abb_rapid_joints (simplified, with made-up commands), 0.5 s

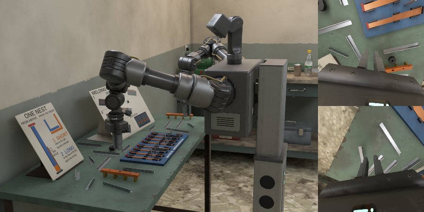R joints 119 54 -124 135 -71 5 -157, 385 -342 83, 0 1 -100, 59 81 1, 16. L joints 115 31 -125 110 -63 13 -128, 502 247 84, 0 0 -100, -91 41 0, 16. Torso joints 702. Base. Camera -287 1607 655, 38 -89 -24, -92 -39 -3
T_ROB_R: MoveAbsJ [118.8,53.6,-123.8,135.1,-70.8,4.8,-156.6], v10, fine, tool0;
T_ROB_R: g_MoveTo 16.1;
T_ROB_L: MoveAbsJ [115.0,30.7,-124.7,110.4,-62.7,13.0,-127.8], v10, fine, tool0;
T_ROB_L: g_MoveTo 16.1;
Set_torso [702.0];
Set_base [0.0,0.0,0.0];

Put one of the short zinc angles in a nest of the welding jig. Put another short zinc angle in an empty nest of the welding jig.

T_ROB_R: MoveAbsJ [114.1,60.4,-126.9,130.1,-70.4,-1.1,-159.8], v150, fine, tool0;
T_ROB_L: MoveAbsJ [110.9,35.2,-127.3,81.2,-67.6,20.6,-115.1], v300, fine, tool0;
Set_base [-0.1,0.0,0.0];
